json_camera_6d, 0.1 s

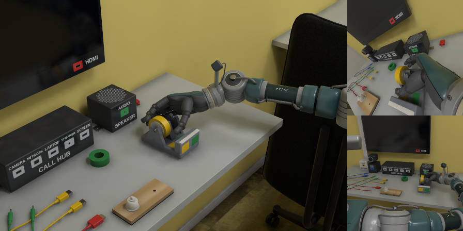R -28 24 1280, -54 73 -43, -81 -30 51, 79, tips 16 0 124, 21 93 125, 4 94 125, -15 128 113, -35 118 91. Base. Camera 773, 0 -84 -54
{"arm": {"position": [-0.028, 0.024, 1.280], "rotation": [-0.245, -0.618, -0.747, -0.807, -0.298, 0.511], "gripper": 0.079, "thumb": [0.016, 0.000, 0.124], "index": [0.021, 0.093, 0.125], "middle": [0.004, 0.094, 0.125], "ring": [-0.015, 0.128, 0.113], "little": [-0.035, 0.118, 0.091]}, "base": [0.000, 0.000, 0.000]}

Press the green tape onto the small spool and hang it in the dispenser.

{"arm": {"position": [-0.029, 0.008, 1.269], "rotation": [-0.245, -0.615, -0.750, -0.807, -0.299, 0.509], "gripper": 0.079, "thumb": [0.016, 0.000, 0.124], "index": [0.022, 0.093, 0.126], "middle": [0.004, 0.094, 0.125], "ring": [-0.015, 0.127, 0.113], "little": [-0.035, 0.118, 0.091]}, "base": [0.000, 0.000, 0.000]}
